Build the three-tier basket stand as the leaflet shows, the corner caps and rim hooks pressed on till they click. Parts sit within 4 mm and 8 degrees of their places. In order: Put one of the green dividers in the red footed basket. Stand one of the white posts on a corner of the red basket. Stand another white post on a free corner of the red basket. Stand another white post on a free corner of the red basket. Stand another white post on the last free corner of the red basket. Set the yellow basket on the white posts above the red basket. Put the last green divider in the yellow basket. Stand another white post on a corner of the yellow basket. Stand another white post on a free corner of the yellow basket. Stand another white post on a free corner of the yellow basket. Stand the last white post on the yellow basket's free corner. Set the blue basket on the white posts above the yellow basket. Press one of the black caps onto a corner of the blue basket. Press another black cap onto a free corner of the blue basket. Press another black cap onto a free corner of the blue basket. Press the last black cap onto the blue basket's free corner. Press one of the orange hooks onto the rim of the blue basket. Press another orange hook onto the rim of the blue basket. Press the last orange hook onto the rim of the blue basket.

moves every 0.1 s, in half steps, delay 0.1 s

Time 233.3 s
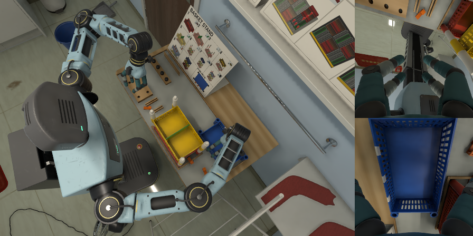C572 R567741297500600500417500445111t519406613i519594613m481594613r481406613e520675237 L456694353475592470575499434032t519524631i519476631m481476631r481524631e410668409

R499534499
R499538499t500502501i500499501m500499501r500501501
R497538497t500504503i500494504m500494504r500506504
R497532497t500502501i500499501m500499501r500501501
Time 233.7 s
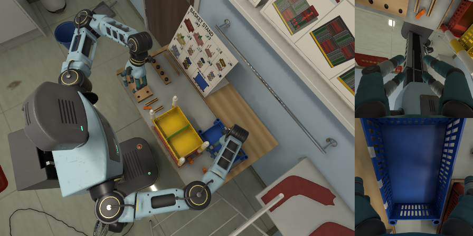C572 R568747297500600500417500445111t519411617i519589617m481589617r481411617e519678239 L456694353475592470575499434032t519524631i519476631m481476631r481524631e410668409

R497520497t500503502i500493505m500493505r500507505
Rt500499499i500501499m500501499r500499499
Rt500499500
Rt500505503i500497501m500498501r500502501
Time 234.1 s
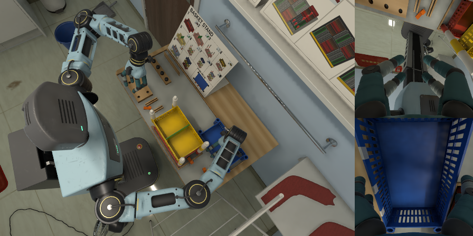C572 R567751297500600500417500445111t519414619i519585620m481585620r481415620e519680239 L456694353475592470575499434032t519524631i519476631m481476631r481524631e410668409

Rt500505503m500496502r500504502
Rt500503501
Rt500503501i500496503m500496502r500504502
Rt500503502i500495503m500496502r500504502
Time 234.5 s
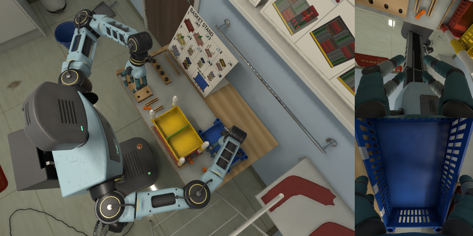C572 R567751297500600500417500445111t519417621i519582621m481582621r481418621e519680239 L456694353475592470575499434032t519524631i519476631m481476631r481524631e410668409

Rt500505503m500496503r500504503
Rt500504503i500493504m500495503r500505503
Rt500506504i500499501m500495504r500505504
Rt500504502i500494503m500494503r500507503
Rt500514505i500479508m500479508r500522508
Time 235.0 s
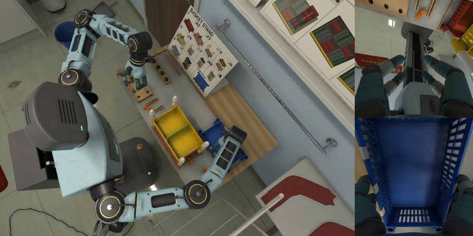C572 R568751297500600500417500445111t519422624i519579623m481579624r481421624e519680239 L456694353475592470575499434032t519524631i519476631m481476631r481524631e410668409

Rt500523508i500462511m500462511r500537511
Rt500527509i500457510m500457510r500542510
Rr500542510
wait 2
R499484499
R500462497
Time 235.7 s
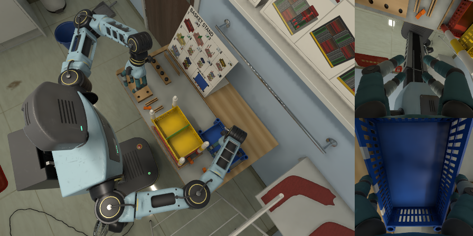C572 R568751297500600500417500445111t519424624i519576625m481576625r481424624e519680239 L456694353475592470575499434032t519524631i519476631m481476631r481524631e410668409

R500422497
R497392497
R497372497
R497364497
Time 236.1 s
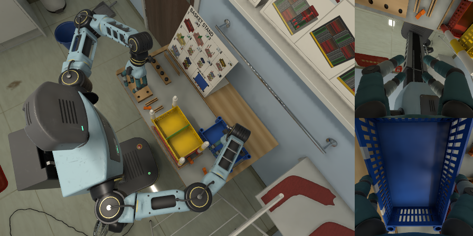C572 R568740297500600500417500445111t519424624i519576625m481576625r481424625e520675237 L456694353475592470575499434032t519524631i519476631m481476631r481524631e410668409

R497364500
R497364500
R496362499
R493362499
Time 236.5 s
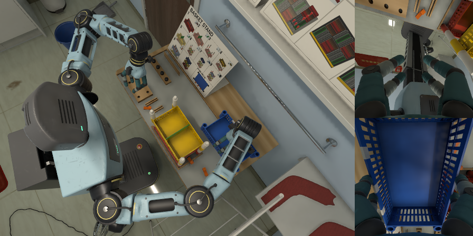C572 R568716297501600500417501445111t519424624i519576625m481576625r481424625e520665237 L456694353475592470575499434032t519524631i519476631m481476631r481524631e410668409

R487364499499496501500
R486372500499492501500
R483392500500478500500
R486416500500466500500
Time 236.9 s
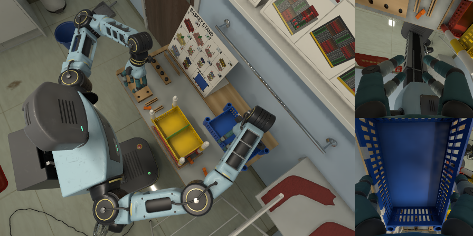C572 R567691297500600500418500443111t519424624i519576625m481576625r481424625e518654241 L456694353475592470575499434032t519524631i519476631m481476631r481524631e410668409

R484434499500458500500
R484442499500454500500
R483448497500454500500
R482450499500454500500
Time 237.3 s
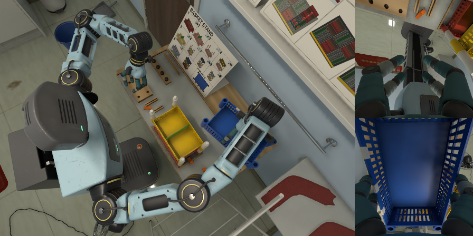C572 R564678297500600500434500425111t519424624i519576625m481576625r481424625e515648244 L456694353475592470575499434032t519524631i519476631m481476631r481524631e410668409

R480454500500454500500
R480454500500454500500
R479458499500454500500
R477460500500454500500e483474509
